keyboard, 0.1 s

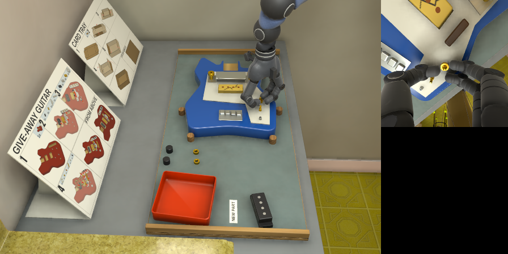R 196 852 1055, 1 100 -1, 84 -1 55, 13, tips 0 -20 159, 15 18 160, -15 12 158. Base. Camera 911, -3 67 74, 100 5 0

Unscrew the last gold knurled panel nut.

> a1 e10 z4 middle 0 2 0
